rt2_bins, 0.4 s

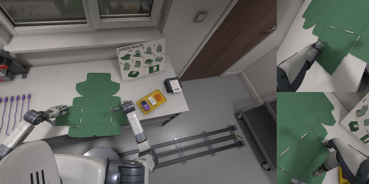R 466 -193 769, -22 -10 -97, 94 24 -24, 96, tips 15 -12 123, 21 106 124, 3 104 126, -13 107 122, -28 104 102. L 367 288 753, -24 8 -97, -92 30 25, 31, tips 55 -104 74, 27 -144 97, 5 -156 99, -18 -145 97, -39 -121 88. Base. Camera 132 -185 1793, 44 -9 -89, 3 -99 12

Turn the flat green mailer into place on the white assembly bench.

0 129 153 128 127 129 157 0 128 128 128 128 128 128 129 129 127 128 128 128 128 128 128 76 130 128 126 128 158 181 128 128 128 128 128 128 128 129 130 128 128 128 128 128 128 128 128 128
